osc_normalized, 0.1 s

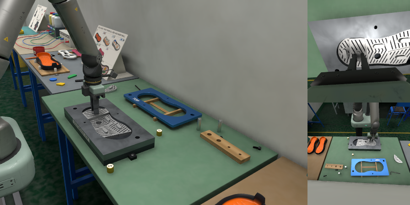R 430 172 58, 0 0 -100, -2 -100 0, 12. Base. Camera 50 -723 538, 55 72 -42, 80 -59 4

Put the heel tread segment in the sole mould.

[0.000, -0.001, -0.016, 0.000, 0.000, 0.000, 0.99, 0.000, 0.000, 0.000]
